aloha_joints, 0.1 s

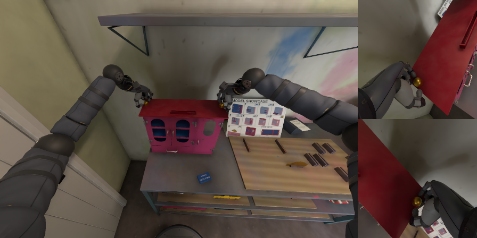R joints 89 46 -83 88 71 -64 30, 652 -216 1192, -1 -1 -100, 96 26 -1, 23, tips 16 21 106, 16 73 107, 7 43 75, -10 40 66, -21 39 60. L joints 65 33 -42 80 62 -81 -2, 660 198 1191, -1 1 -100, -84 54 1, 23, tips 17 -21 107, 16 -73 108, 6 -44 74, -10 -41 65, -22 -39 59. Torso joints 857. Base. Camera 132 2 1574, 73 2 -68, 3 -100 0
[1.142, 0.581, -0.730, 1.402, 1.082, -1.413, -0.027, 0.24, 0.017, -0.021, 0.107, 0.016, -0.073, 0.108, 0.006, -0.044, 0.074, -0.010, -0.041, 0.065, -0.022, -0.039, 0.059, 1.551, 0.797, -1.449, 1.531, 1.247, -1.117, 0.519, 0.24, 0.016, 0.021, 0.106, 0.016, 0.073, 0.107, 0.007, 0.043, 0.075, -0.010, 0.040, 0.066, -0.021, 0.039, 0.060, 0.857, 0.000, 0.000, 0.000]

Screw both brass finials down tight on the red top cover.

[1.155, 0.587, -0.794, 1.515, 0.863, -1.475, 0.446, 0.24, 0.016, -0.021, 0.107, 0.016, -0.074, 0.108, 0.006, -0.043, 0.074, -0.010, -0.041, 0.066, -0.022, -0.039, 0.059, 1.541, 0.788, -1.413, 1.387, 1.565, -1.064, -0.062, 0.24, 0.016, 0.020, 0.107, 0.016, 0.074, 0.107, 0.007, 0.043, 0.075, -0.010, 0.040, 0.066, -0.021, 0.040, 0.059, 0.851, 0.000, 0.000, 0.000]
